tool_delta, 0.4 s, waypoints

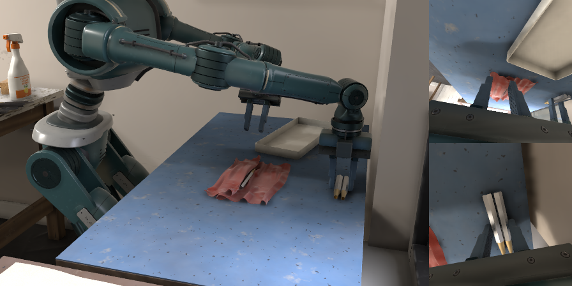R 294 458 1080, 0 100 -1, 96 0 -29, 30. L 111 400 1333, -20 81 -55, 94 1 -33, 30. Base. Camera 475, 0 32 95, 100 -1 0

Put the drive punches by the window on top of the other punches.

R499497475500500500470 L500500500 B500500500
